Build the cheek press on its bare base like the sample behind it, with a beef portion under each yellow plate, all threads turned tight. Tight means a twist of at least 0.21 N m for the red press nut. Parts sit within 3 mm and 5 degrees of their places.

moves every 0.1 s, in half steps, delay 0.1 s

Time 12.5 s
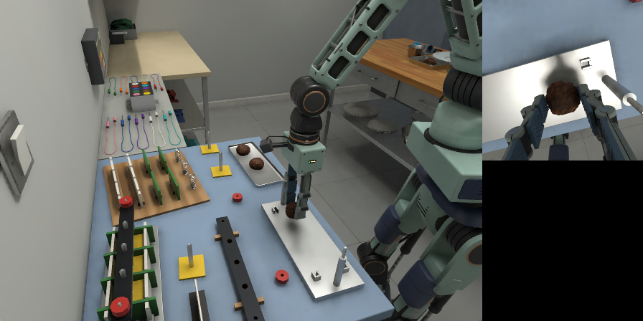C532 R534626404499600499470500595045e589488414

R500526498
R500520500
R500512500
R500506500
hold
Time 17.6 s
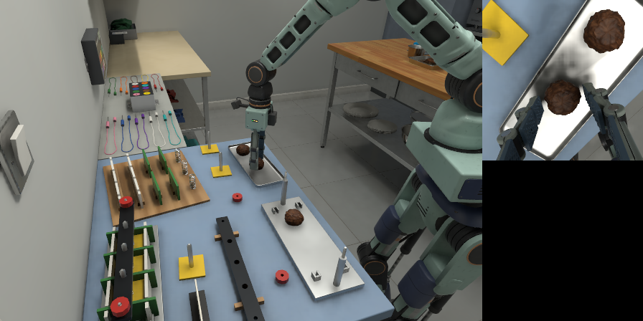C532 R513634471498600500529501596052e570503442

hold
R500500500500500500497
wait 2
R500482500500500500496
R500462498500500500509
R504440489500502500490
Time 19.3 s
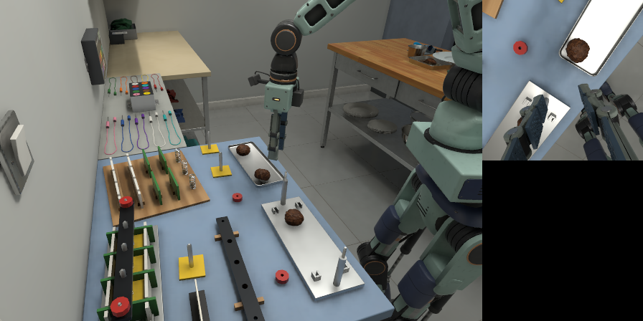C532 R524604436498600501536500593044e596482424

R498502502498500498500
hold
hold
R494514511500498500500
R485532526
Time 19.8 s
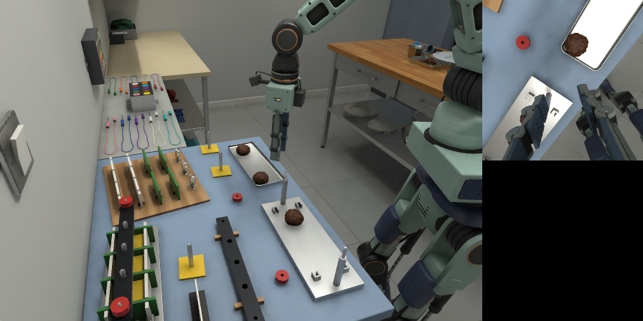C532 R525604434499600500536500593044e596482424

R475552540500496500500
R469568551500492500500
R468570553500492500500
R474562546500494500521
R480552533500496502500
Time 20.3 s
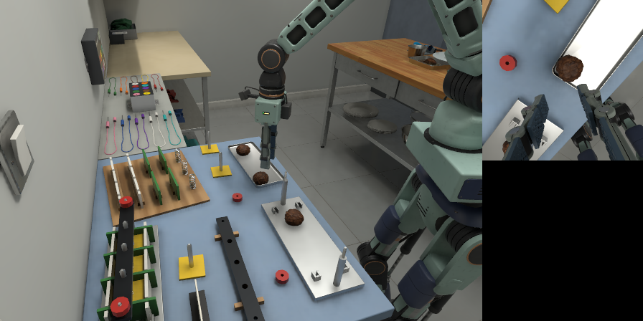C532 R517620447500600500531500595044e580493429

R488542520
R494524509
R500512500
R500504498
hold
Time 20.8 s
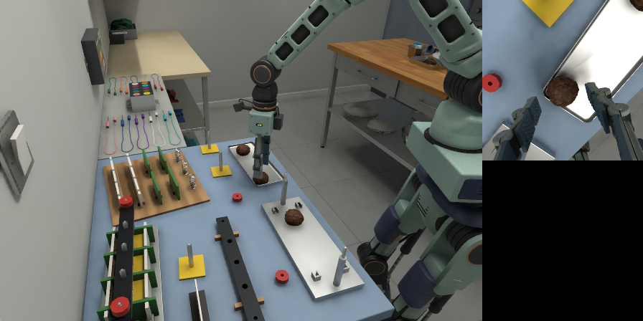C532 R515628450499600500530501595065e576497431

hold
R500512500
R498526500
R500532502
R500526502
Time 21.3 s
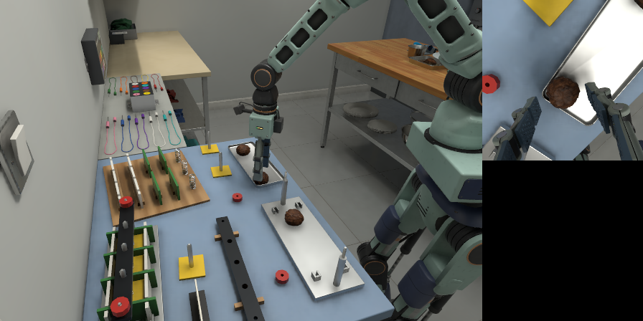C532 R515631450499600500530500595065e574498431

R500516500
R500508500
R500502500
hold
R500500500500500500478
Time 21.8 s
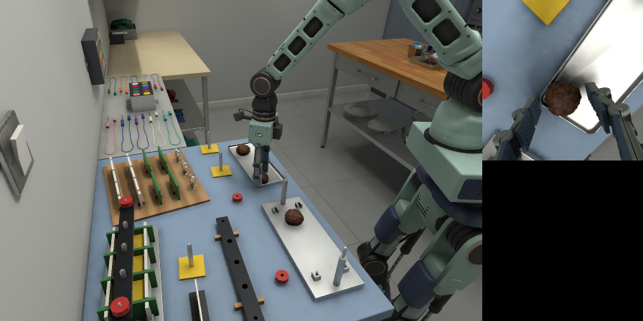C532 R515635450499600500530500595065e572500432

hold
hold
hold
hold
hold
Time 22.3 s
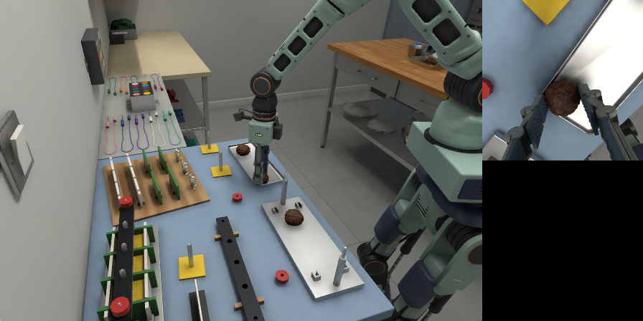C532 R515635450499600500530500595046e572500432

R500500500500500500496
hold
hold
hold
hold
R500482500
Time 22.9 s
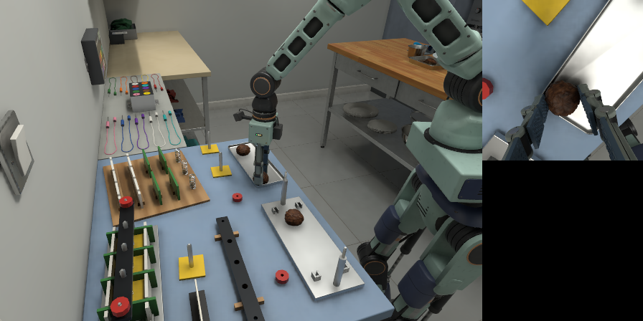C532 R515635450499600500530500595045e572500432

R500462498
R503440492
R507424483
R517418460500502500500
R525422439500504498500
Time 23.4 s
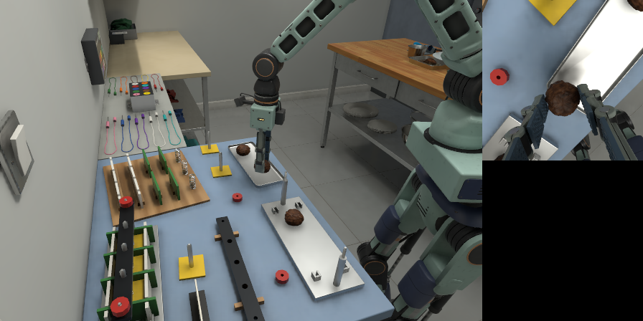C532 R517618446498600500531501595045e583491429

R529430428500506498500
R530436420500506498500
R533448414500508498500
R534464409500508500500
R537488405500508500500
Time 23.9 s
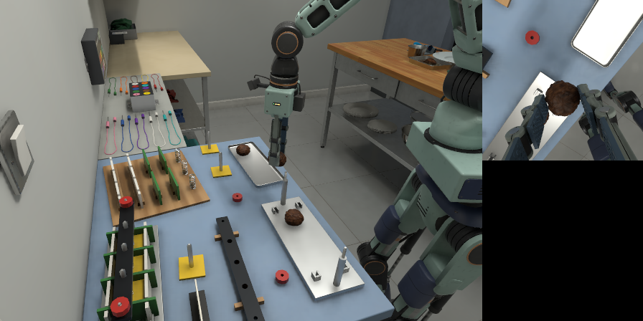C532 R524603426498600500536500593045e595483422

R537510405498508498500
R537532405498506498500
R534546413500506500500
R533558418500506500500e494518452
R530566424498506500500e487524449
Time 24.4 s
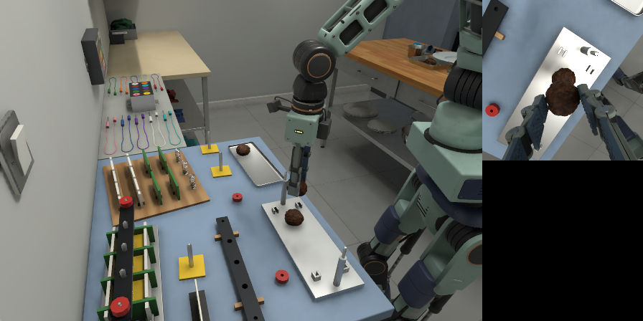C532 R534610401499600501542500591045e601482413

R523570439498506500500e479526456
R515566460
R510558479
R503546492
R500528500
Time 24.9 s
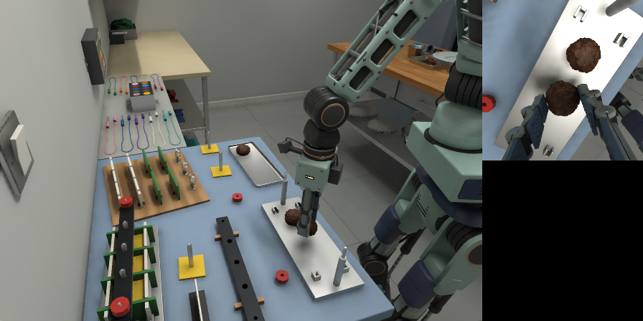C532 R539627389499600500545500589045e595489402

R500514502
hold
R500500500
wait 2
R500508500502500502500
R500514500
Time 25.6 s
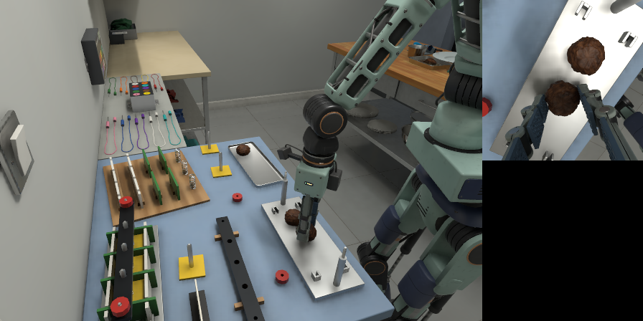C532 R539630389499600500545500589045e593491401

R502512500
R500506500
R500502500
hold
hold
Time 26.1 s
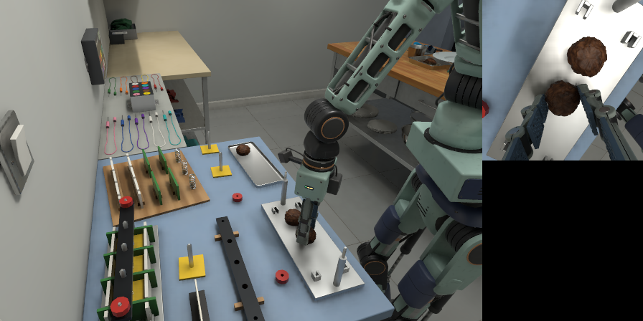C532 R539632389498600501545500589045e592492400

R500502500500500500513
hold
hold
hold
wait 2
R500478500500500500508
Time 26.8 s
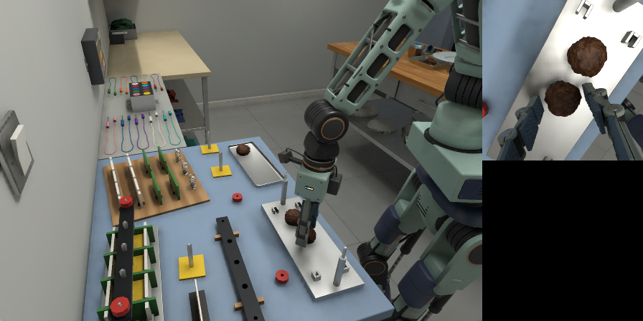C532 R539633389498600500545500589058e592492400

R500454502
R496434511
R491422527
R481424551
R473432574500502498500
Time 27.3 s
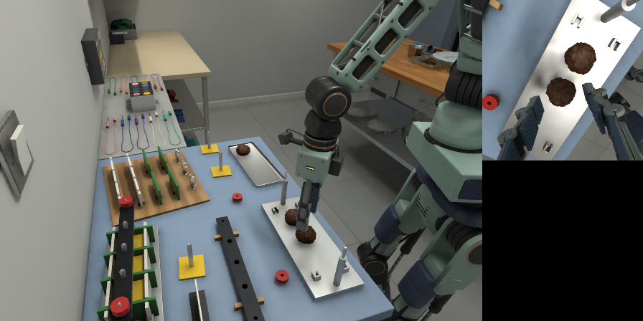C532 R538619392498600500545501589058e599486405

R468446590500504498500
R467458594
R467474596500502500500
R464490599
R462508601502504500500
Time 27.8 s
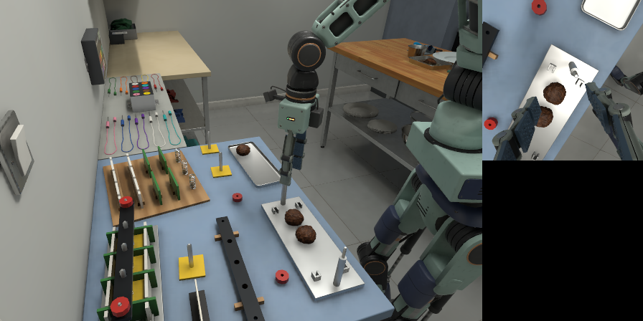C532 R530606416498600500547501588066e600481417

R464520603
R464524601500504500500
R464526599
R464526599
R464526599502502500500
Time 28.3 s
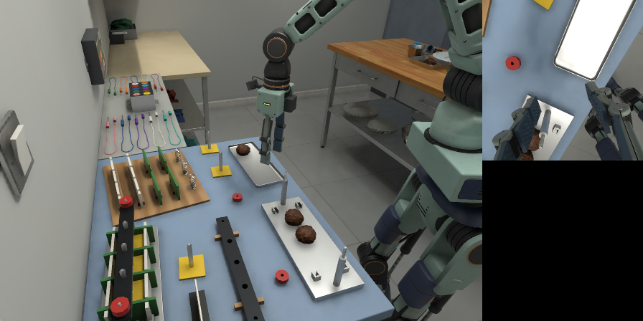C532 R520610443499600500549501587066e588487426

R464526599502504502500
R465526597502504502500
R466526600e456542541
R467526598500502500500
R466524591
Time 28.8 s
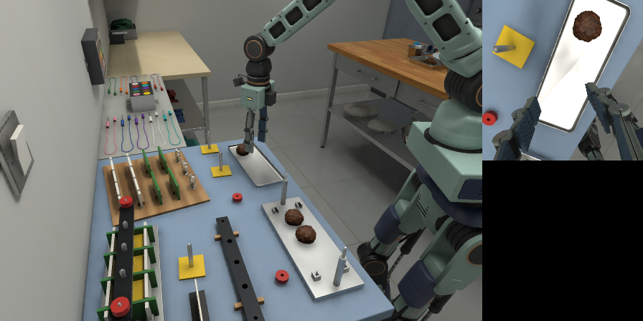C532 R510617471499600500551500586066e575497438

R469522582502502502500
R478518565502502502500
R483512548
R489506529502502502500
R494504513
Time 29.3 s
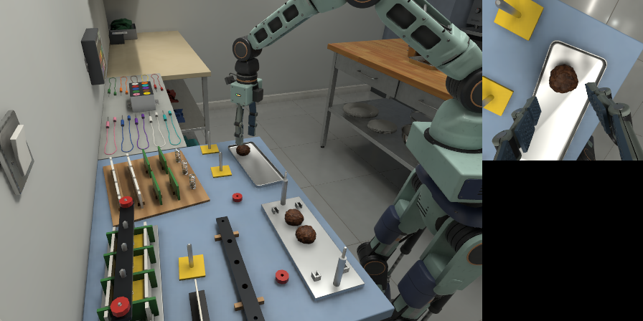C532 R503623491499600500553500585066e568508450

hold
R500500500500500500500
hold
hold
R500514500
R498528500
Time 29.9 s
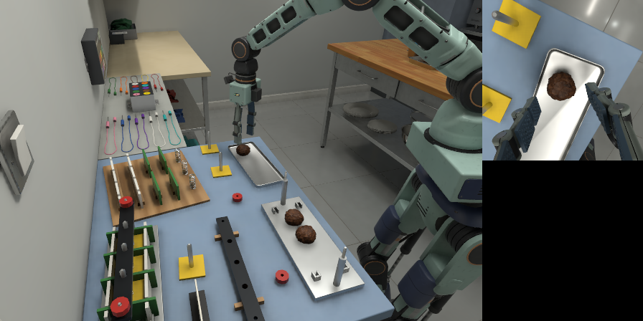C532 R502624493498600501553500585066e567509451

R496538499
R494540499
R498536500
R500528502
R500514502
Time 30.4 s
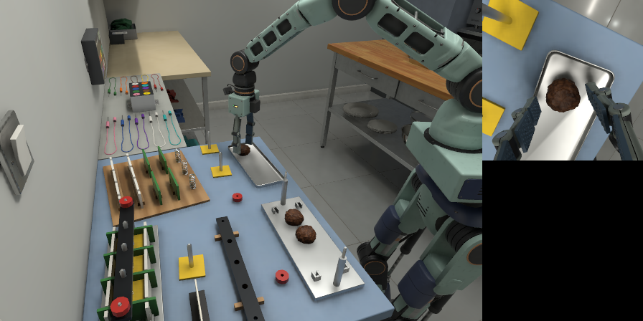C532 R502633493499600501553500585066e564514452

R500506500
hold
hold
R500500500500500500478
hold
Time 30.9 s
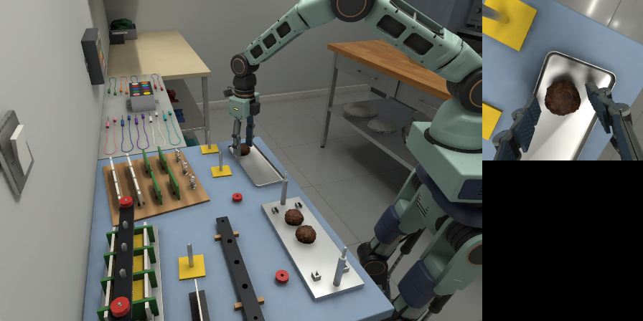C532 R502635493498600501553500585063e563515453

hold
hold
R500500500500500500495
hold
hold
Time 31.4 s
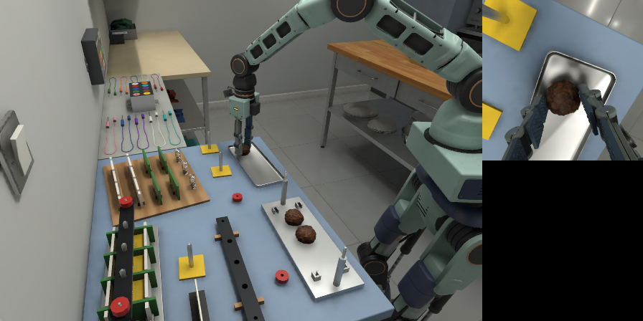C532 R502635493498600501553500585045e563515453

R500482500
R500462498
R507448481500502500500
R516444458500504500500
R524450431500506498500
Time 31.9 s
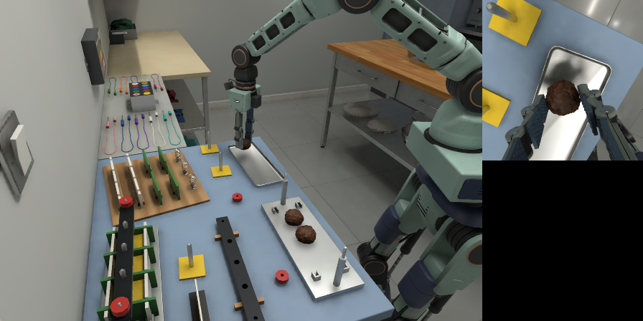C532 R503626490498600501554501584045e566511451

R532458412500510498500
R535464405500510498500
R535464403500510498500
R535464403500510500500
R536464401498510500500
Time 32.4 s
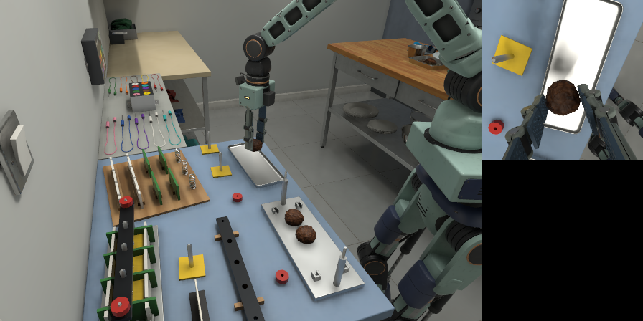C532 R512614463498600502562500578045e579493433

R535466403498510498500e546466447
R533466404498510498500
R534466400500510498500
R535468403500510498500
R536474401500510500500
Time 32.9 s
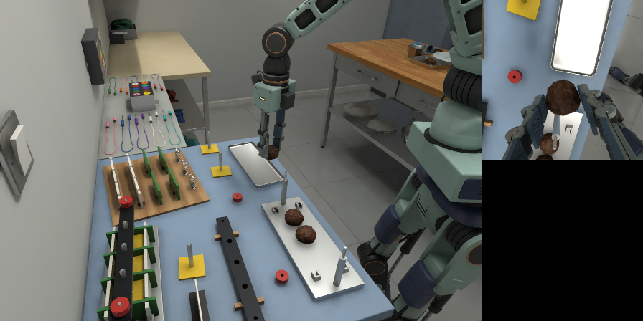C532 R522605436498600502569500572045e593484420

R536482401498510500500
R536496399498510498500
R536508399500510498500
R536522401500510500500
R533532402498510500500
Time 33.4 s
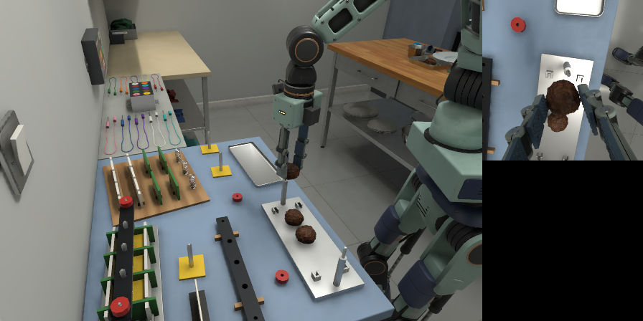C532 R531604411499600502575500566045e602481413

R533542406498510500500
R533546406498510500500
R534548411500508500500
R532550410500508500500
R526550419498508502500
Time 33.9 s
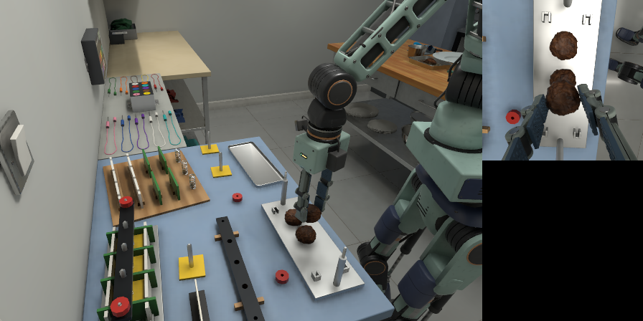C532 R541618383499600502582500558045e603487398

R524550433498508500500
R515548462
R505544485
R500530498
R500514502
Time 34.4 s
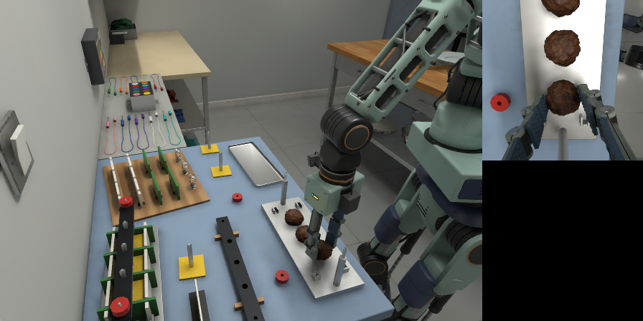C532 R544629373499600501584500555045e600493391

hold
hold
R500500500
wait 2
R500506500500500502500
R500514500
R500512500
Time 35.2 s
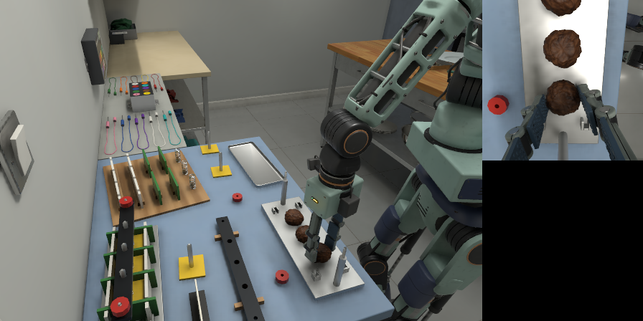C532 R544631374498600501584501555045e599493390

R500506500
hold
hold
R500502500500500500513
hold
hold
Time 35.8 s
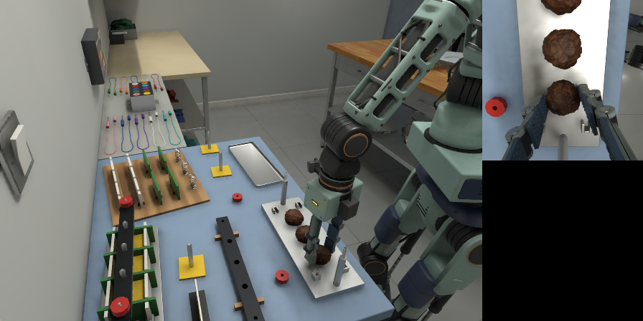C532 R544633374498600501584501555050e598494390

hold
R500490500
R500476500
R500460498
R500450500
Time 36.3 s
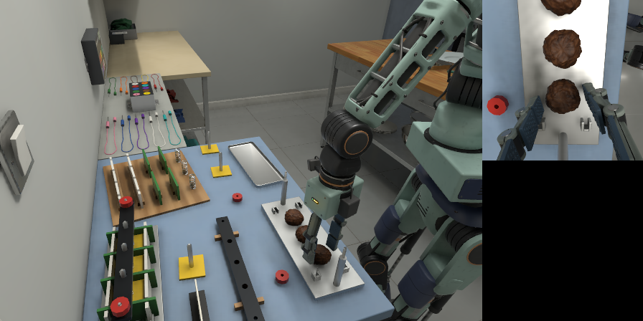C532 R544630374498600501584501555058e599493391

R498450500
R500460500
R500472500
R500484500
hold
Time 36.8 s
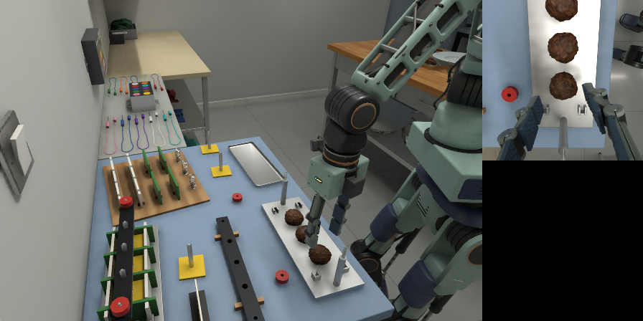C532 R544619374498600501584501555058e605488395

hold
hold
R500500500 B501499501
B505495505
B511489511
B518484517
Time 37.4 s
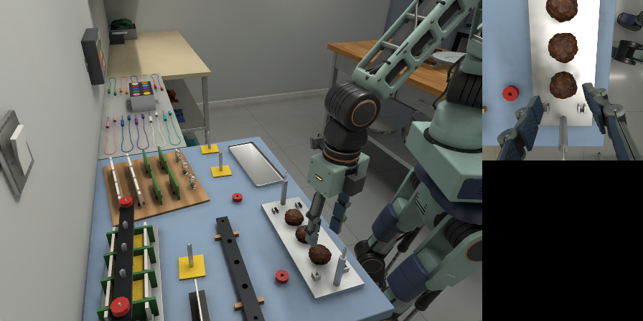C532 R544618374498600501583501556058e604487396

B524479522
B528474526
B531471530
B535469533
B538467535
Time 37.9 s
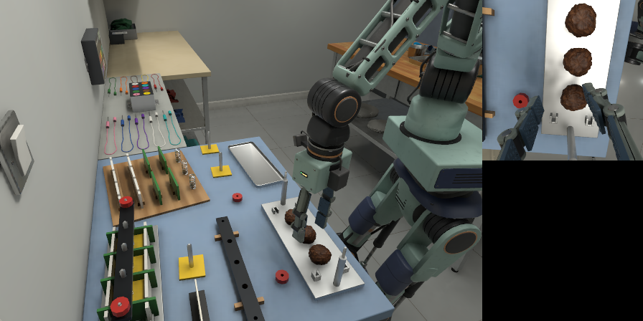C532 R536618378498600501577501563058e592487406

B538466536
B538466536
B538466536
B537467535
B534470532
